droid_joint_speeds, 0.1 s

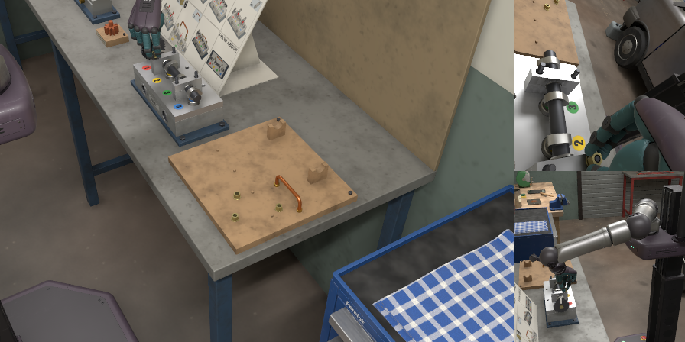R joints -61 83 -69 70 46 94 127, 505 178 120, 1 -1 -100, -62 -78 0, 7, tips 11 35 124, 23 54 125, 6 59 126, -10 43 56, -22 42 51. Torso joints 854. Base. Camera -12 -1066 971, 41 60 -69, 84 -53 3

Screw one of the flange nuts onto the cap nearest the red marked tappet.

[0.00, 0.00, 0.00, 0.00, 0.00, 0.00, 0.00, 0.81, 0.006, -0.039, 0.002, 0.011, 0.054, -0.001, 0.000, 0.027, 0.001, 0.001, -0.012, 0.022, -0.007, -0.002, 0.014, 0.000, 0.000, 0.000, 0.00]
